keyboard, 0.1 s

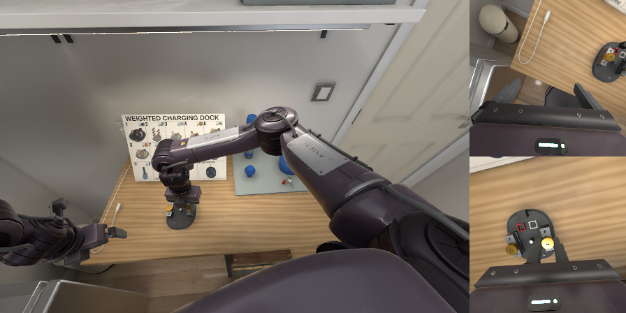R -174 621 296, 0 100 0, 100 0 -8, 23. L -387 538 142, -10 97 22, 92 0 40, 110. Base. Camera 673, 0 75 67, 100 0 0

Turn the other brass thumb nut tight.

R> e11 x23
